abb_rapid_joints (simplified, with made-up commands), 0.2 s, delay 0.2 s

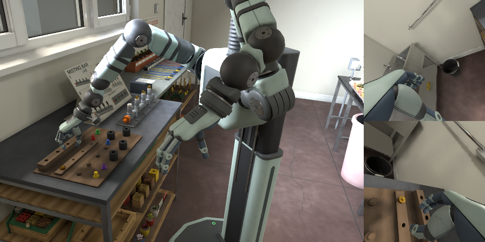R joints 120 -11 -19 96 -16 13 11, 589 -235 89, 1 0 -100, 100 -4 1, 34, tips 13 16 104, 20 62 105, 5 62 105, -8 34 55. L joints 160 -14 -62 125 -56 -16 -18, 408 353 344, 0 0 -100, -100 0 0, 81, tips 13 10 103, 18 -89 104, 3 -89 105, -11 -90 102. Torso joints 710. Base. Camera 631 789 662, -40 -81 -43, -91 42 5
T_ROB_R: MoveAbsJ [120.3,-10.5,-19.0,96.5,-16.5,13.2,10.8], v10, fine, tool0;
T_ROB_R: g_MoveTo 33.6;
T_ROB_R: Set_thumb [12.6,16.2,104.1];
T_ROB_R: Set_index [19.6,62.5,105.3];
T_ROB_R: Set_middle [5.4,62.4,105.3];
T_ROB_R: Set_ring [-8.3,33.5,55.4];
T_ROB_L: MoveAbsJ [160.3,-14.1,-61.7,125.3,-56.3,-15.8,-17.8], v10, fine, tool0;
T_ROB_L: g_MoveTo 80.6;
T_ROB_L: Set_thumb [12.6,10.3,103.3];
T_ROB_L: Set_index [17.8,-89.0,104.3];
T_ROB_L: Set_middle [3.4,-89.5,105.3];
T_ROB_L: Set_ring [-10.6,-90.1,102.1];
Set_torso [709.8];
Set_base [0.0,0.0,0.0];

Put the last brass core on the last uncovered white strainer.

T_ROB_R: MoveAbsJ [113.3,-11.5,-16.6,83.7,-14.8,8.7,11.4], v300, fine, tool0;
T_ROB_R: g_MoveTo 33.9;
T_ROB_R: Set_thumb [12.7,16.0,104.2];
T_ROB_R: Set_index [19.6,62.9,105.3];
T_ROB_R: Set_middle [5.3,62.6,105.3];
T_ROB_R: Set_ring [-8.3,33.5,55.5];
T_ROB_L: MoveAbsJ [160.3,-14.2,-61.7,125.3,-56.3,-15.8,-17.8], v10, fine, tool0;
